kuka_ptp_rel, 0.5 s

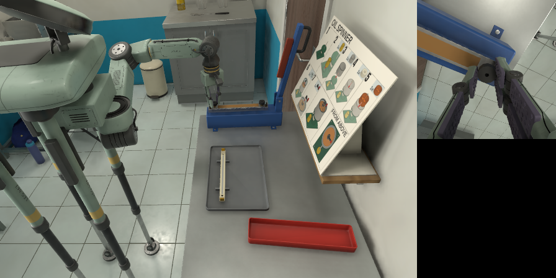R joints -98 110 79 110 -112 -93 -125, 568 281 122, 0 0 -100, -94 -35 0, 24. Torso joints 609. Base. Camera 554 -779 778, -2 77 -63, 100 -4 -8

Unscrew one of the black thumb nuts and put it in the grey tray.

PTP_REL {A1 -0.04, A2 1.13, A3 0.01, A4 -0.48, A5 -0.92, A6 0.19, A7 -12.25}
GRIP(20.7)
